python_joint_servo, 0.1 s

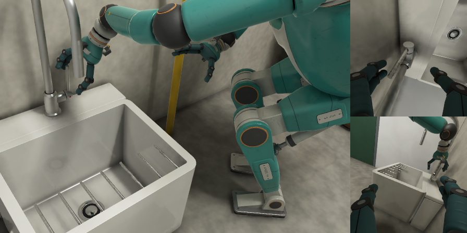R joints 17 50 -37 98 2 36 86, 338 -129 446, 53 84 -8, 81 -48 35, 126, tips 0 -75 146, 12 74 147, -12 74 147. L joints 99 24 -74 56 33 -67 28, 708 52 451, 52 17 -84, -68 67 -29, 92, tips 0 55 146, 12 -54 147, -12 -54 147. Torso joints 205. Camera 387 918 1070, -1 -77 -64, -99 -8 11
right.servo_j([0.295, 0.879, -0.650, 1.713, 0.042, 0.620, 1.509])
right.gripper.move(0.126)
right.move_thumb(0.000, -0.075, 0.146)
right.move_index(0.012, 0.074, 0.147)
right.move_middle(-0.012, 0.074, 0.147)
left.servo_j([1.719, 0.423, -1.289, 0.984, 0.571, -1.162, 0.495])
left.gripper.move(0.092)
left.move_thumb(0.000, 0.055, 0.146)
left.move_index(0.012, -0.054, 0.147)
left.move_middle(-0.012, -0.054, 0.147)
torso.move(0.205)

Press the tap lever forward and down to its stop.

left.servo_j([1.697, 0.436, -1.294, 1.005, 0.552, -1.152, 0.513])
